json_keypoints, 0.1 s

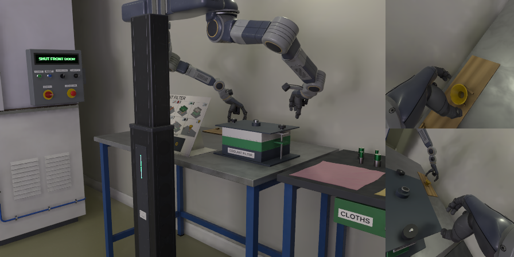R 407 -338 1071, 28 32 -91, 60 68 42, 45, tips 14 16 124, 24 77 125, 6 76 125, -10 40 66, -22 39 60. L 621 178 961, 0 0 -100, -93 36 0, 85, tips 15 3 124, 23 -97 125, 7 -96 125, -10 -40 66, -21 -39 59. Base. Camera -952 -1175 1270, 66 73 -17, 74 -67 -1
{"right": {"points": [373.5, -376.3, 1180.0, 387.8, -360.5, 1057.5, 426.7, -316.2, 1085.0], "thumb": [14.5, 16.5, 124.5], "index": [24.2, 76.5, 125.4], "middle": [5.9, 76.4, 125.1], "ring": [-9.9, 40.0, 65.9], "little": [-21.6, 38.6, 59.7]}, "left": {"points": [621.2, 178.0, 1080.5, 572.4, 197.3, 960.6, 669.9, 159.3, 960.4], "thumb": [15.5, 3.2, 124.1], "index": [23.5, -96.6, 125.3], "middle": [6.7, -96.2, 124.8], "ring": [-10.0, -39.8, 65.7], "little": [-21.1, -38.7, 59.3]}, "base": [0.0, 0.0, 0.000]}

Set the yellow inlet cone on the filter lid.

{"right": {"points": [373.7, -376.3, 1179.8, 388.0, -360.7, 1057.3, 427.1, -316.2, 1084.9], "thumb": [14.1, 15.8, 124.0], "middle": [6.0, 76.3, 125.1], "ring": [-10.0, 40.7, 65.3], "little": [-21.2, 39.1, 59.3]}, "left": {"points": [623.7, 179.3, 1059.4, 575.1, 198.4, 939.5, 672.1, 160.6, 939.3], "thumb": [15.5, 3.1, 124.1], "index": [23.4, -96.0, 125.1], "middle": [6.7, -96.2, 124.7], "ring": [-10.1, -39.7, 66.1], "little": [-20.8, -38.7, 59.3]}}
